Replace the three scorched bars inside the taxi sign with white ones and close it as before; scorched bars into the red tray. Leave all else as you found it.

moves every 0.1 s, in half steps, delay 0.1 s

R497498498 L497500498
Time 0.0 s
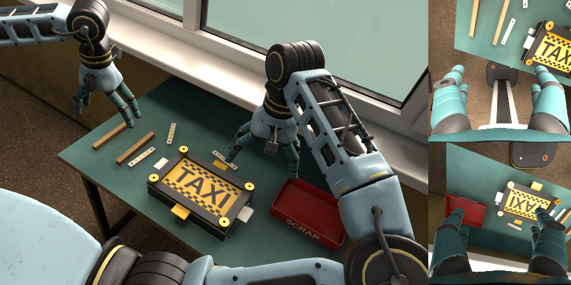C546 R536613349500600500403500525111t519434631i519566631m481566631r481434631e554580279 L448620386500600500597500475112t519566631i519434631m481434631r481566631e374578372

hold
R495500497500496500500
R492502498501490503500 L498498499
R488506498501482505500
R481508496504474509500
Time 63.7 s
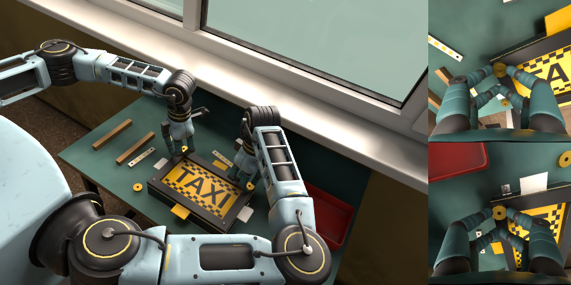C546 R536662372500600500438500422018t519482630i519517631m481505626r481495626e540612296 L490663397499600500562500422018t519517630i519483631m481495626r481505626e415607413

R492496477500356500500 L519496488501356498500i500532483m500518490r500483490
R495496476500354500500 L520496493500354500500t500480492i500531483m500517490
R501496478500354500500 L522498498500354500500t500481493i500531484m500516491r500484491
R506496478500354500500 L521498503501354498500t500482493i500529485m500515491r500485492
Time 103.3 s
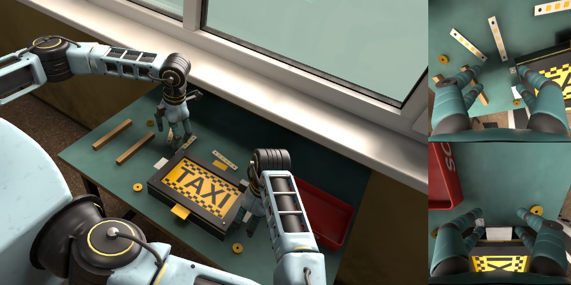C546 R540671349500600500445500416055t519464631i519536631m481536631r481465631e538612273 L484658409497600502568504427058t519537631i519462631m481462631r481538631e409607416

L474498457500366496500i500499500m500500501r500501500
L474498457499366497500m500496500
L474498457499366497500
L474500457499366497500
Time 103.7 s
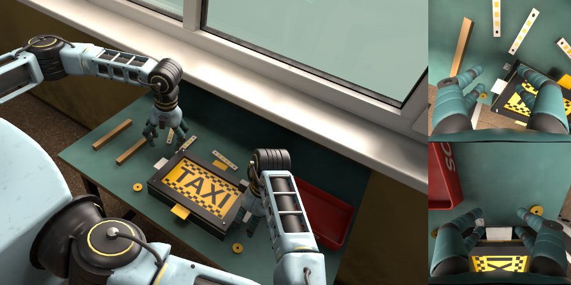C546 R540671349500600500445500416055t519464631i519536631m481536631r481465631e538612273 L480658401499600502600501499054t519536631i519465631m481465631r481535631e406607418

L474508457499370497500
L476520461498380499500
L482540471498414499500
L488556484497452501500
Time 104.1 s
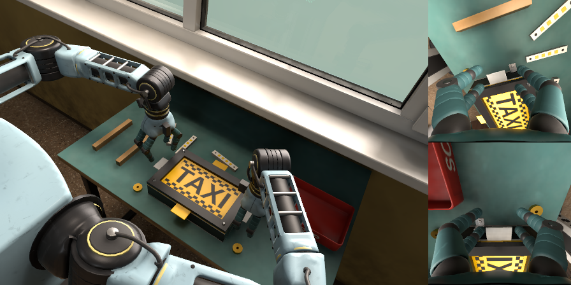C546 R540671349500600500445500416055t519464631i519536631m481536631r481465631e538612273 L476659394500600501571499570055t519536631i519464631m481464631r481536631e404609419

L494562494
L497556498500494500500
L497536498
hold
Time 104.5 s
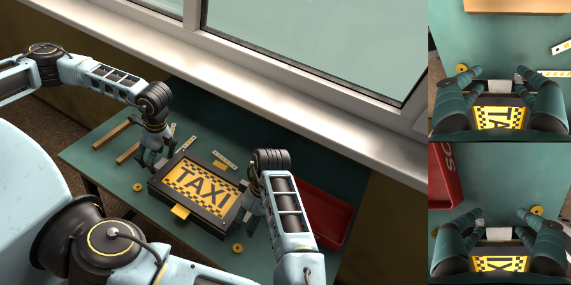C546 R540671349500600500445500416055t519464631i519536631m481536631r481465631e538612273 L475669392499600500554500584055t519536631i519464631m481464631r481536631e403614419

hold
L497500501
hold
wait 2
Rt500512500i500488500m500488500r500512500 Lt500488500i500512500m500512500r500488500
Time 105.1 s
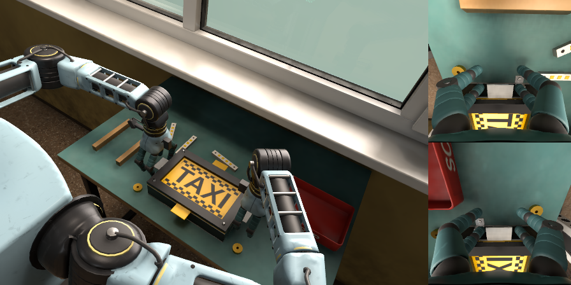C546 R540671349500600500445500416055t519464631i519536631m481536631r481465631e538612273 L475672392500600500554500584055t519536631i519464631m481464631r481536631e403615419

hold
Rt500512500i500488500m500488500r500512500 Lt500488500i500512500m500512500r500488500
Rt500503499i500496499m500496499r500505499 Lt500497499i500504499m500503499r500496499
Rt500504499i500493498m500493498r500508498 Lt500496499i500507498m500507499r500492498
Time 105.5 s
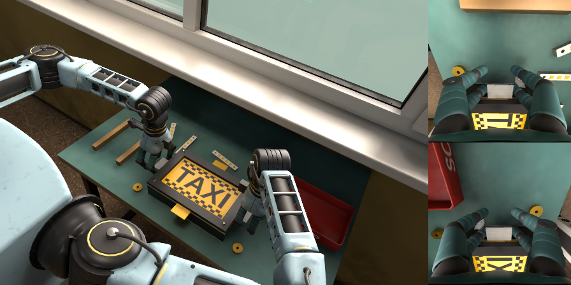C546 R540671349500600500445500416033t519476631i519525631m481525631r481474632e538612273 L475672392500600500554500584033t519524631i519475631m481474631r481526631e403615419

Rt500506498i500489497m500488496r500513496 Lt500493498i500511497m500512497r500487497
Rt500507498i500489497m500486496r500514496 Lt500492498i500512497m500514497r500486496
Rr500513496 Li500509497m500512496
Lt500498499i500504498
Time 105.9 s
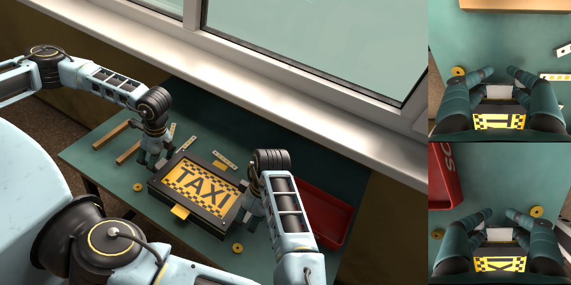C546 R540672349500600500445500416017t519482629i519515629m481523630r481477631e538612273 L475672392500600500554500584016t519517629i519485629m481477631r481523631e403615419

Lt500505502i500492503m500503500r500498500
R496490500 L498490499m500503501r500497501
R497480498 L498480499
R497468498 L498468499498500499500m500505500r500495500
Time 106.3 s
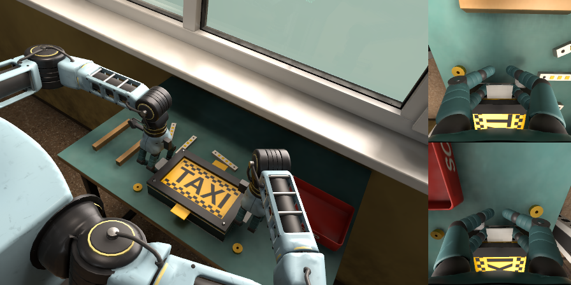C546 R540671349500600500445500416012t519484629i519512627m481523630r481477631e538612273 L475672392500600501554500584020t519519630i519483630m481476631r481524631e403615419

R497462498 L496464500m500506500r500494499
R496462500 L496462500m500507499r500493498
R496464500 L497464498m500508498r500492498
R498472499 L498470499m500508498
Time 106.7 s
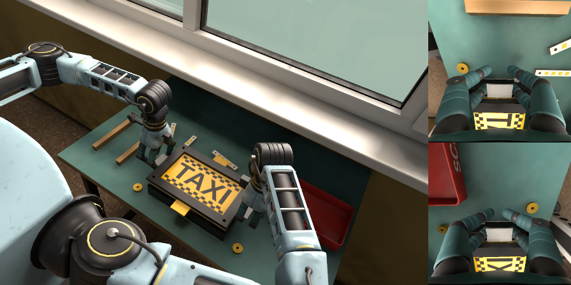C546 R540666349500600500445500416011t519484629i519512627m481523630r481477631e538611272 L475666392500600500554500584024t519520631i519480631m481476633r481524632e403612419

R498482499 L498482499m500509497r500491497
Lm500509497
Lm500510497r500490497
hold
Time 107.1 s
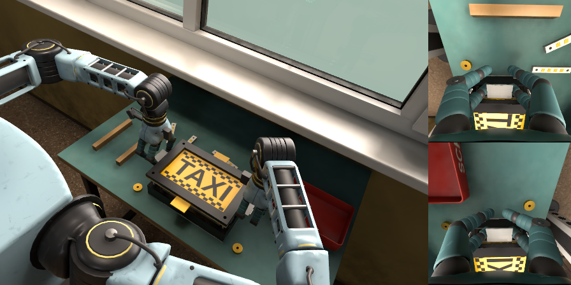C546 R540663349500600500445500416011t519484629i519512627m481523630r481477631e538610273 L475663392500600500554500584024t519520631i519480631m481476632r481523632e403611419

Lm500511497r500490497
R483494509 L484496507r500489497
R459492523 L459492523m500512496
R431488541 L432490539r500488497
R409486554 L409488554m500512496
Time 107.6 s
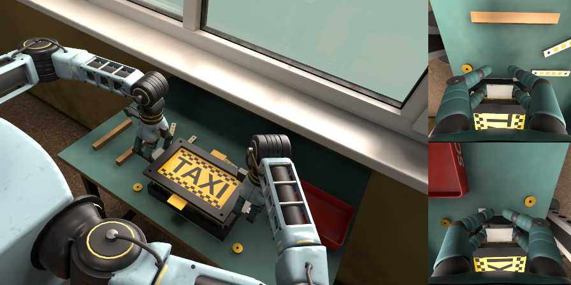C546 R537662351500600500445500416011t519484629i519512627m481523630r481477631e538611274 L471662394500600500554500584024t519520631i519480631m481477632r481523631e401611421

R398484562e513506579 L398486562m500512496
R395484562 L395484562m500513496r500487496
R395484562 L394484561
R394486561 L393486563r500486496
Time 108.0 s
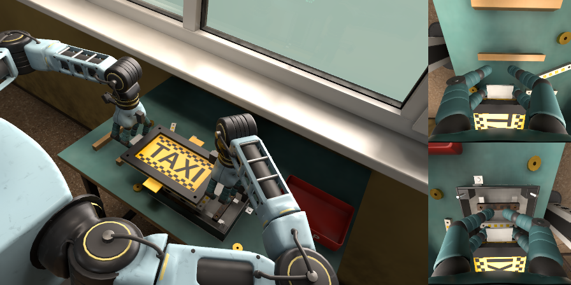C546 R520660362501600500445500416011t519484629i519512627m481523630r481477631e540612287 L454660405501600500554500584024t519520631i519480631m481478631r481523631e383610426

R393490563 L393490563m500513496
R393492563 L393494563m500514496r500486496
R394494564 L393496563r500485496
R394496564 L393496563
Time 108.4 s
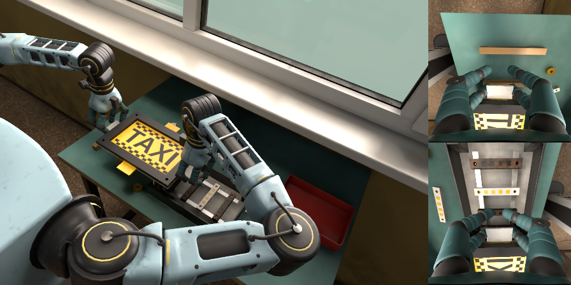C546 R501659373501600499445500416011t519484629i519512627m481523630r481477630e539614305 L436659416501600500554500584024t519520631i519480631m481478631r481522631e362610425

R394498564 L393496563m500515496
R394498561 L393498563r500485496
R396498561 L395500560
R400502558 L397502559
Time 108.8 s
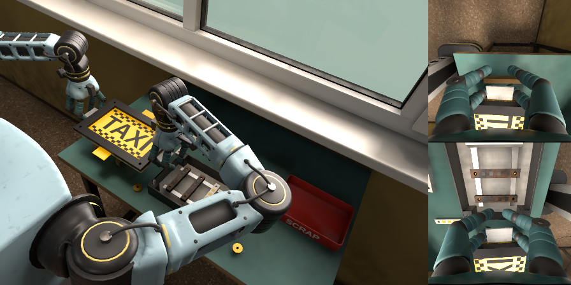C546 R483659385501600499445499416011t519484629i519512627m481523630r481478630e532615325 L417659427501600499554500584024t519520631i519480631m481479631r481520631e343609419

R417516549 L412516549
R440538533 L439538534m500514496
R467558518 L467556518
R488566505 L487566506
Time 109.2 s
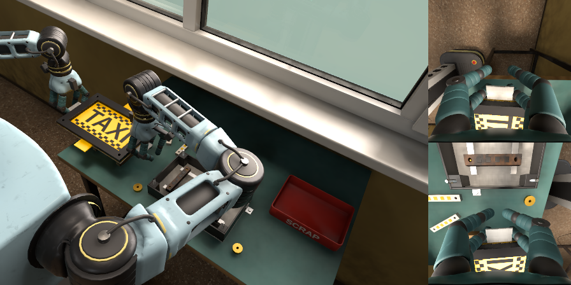C546 R469663393501600499445499416011t519484629i519512627m481522630r481478630e521616338 L403663436501600499554500584025t519520631i519480631m481479631r481520631e331609411

R498564499 L496564500r500488496
R499556497 L499556497
R499546497 L498544496
R499534497 L499534497
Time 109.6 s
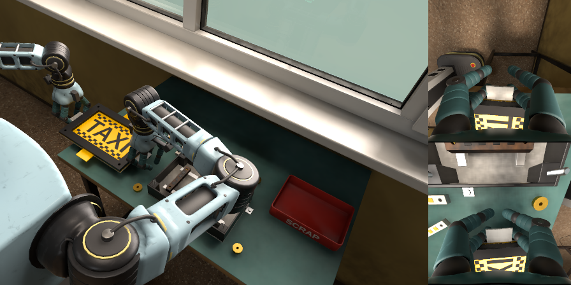C546 R468674394500600499445500416011t519484629i519512627m481522630r481478630e520621339 L402675436500600499554501584025t519520631i519480631m481479631r481520631e331611411

R502522497 L499520497
Lm500514495
L499502497r500489497
hold
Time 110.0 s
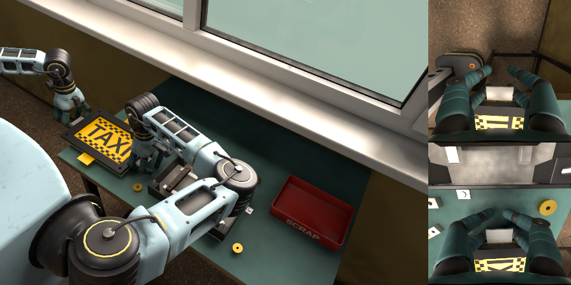C546 R468678394500600500445500416011t519484629i519512627m481522630r481479630e520624338 L402679436500600500554500584025t519520631i519480631m481480631r481520631e331612411

hold
Lr500489497
Rt500498500i500502500m500491497r500509497 Lm500513496
Rt500491502i500510503m500500499r500500499
Rt500484503i500519504m500510501r500490501
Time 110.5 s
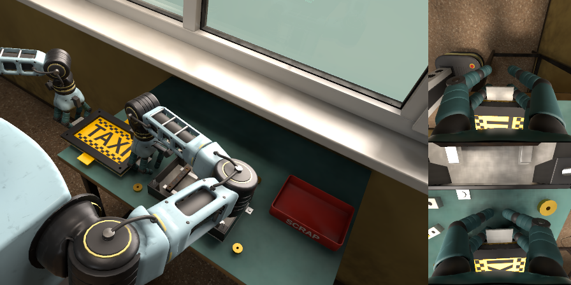C546 R468678394500600500445500416014t519483629i519513627m481522630r481479630e520624338 L402679436500600500554500584025t519520631i519480631m481480631r481520631e331612411

Rt500484502i500521503m500513501r500487501
Rm500513501r500487501 Lm500512496r500490496
R499498497i500508500m500507500r500493500
Rm500502500
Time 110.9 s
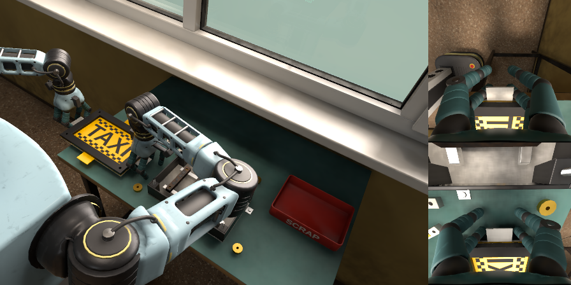C546 R468678394500600500445500416051t519466631i519533631m481535631r481466631e520624338 L402679436500600500554500584025t519520631i519480631m481481631r481520631e331612411

Lm500511497r500490497
R499488497 Lm500510497
R499468497
R501444498
R501424498 Lm500509497
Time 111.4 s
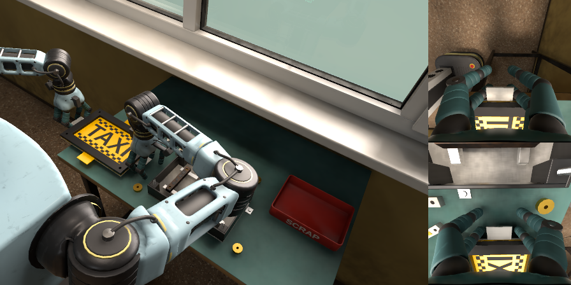C546 R468676394500600500445500416053t519465631i519535631m481535631r481464631e520623338 L402679436500600500554500584025t519520631i519480631m481481631r481520631e331612411

R507416495500512500500 Lm500509498r500490498
R516422488500532500500
R531440481500562500500 Lm500508498
R545464473500590500500 Lr500491498
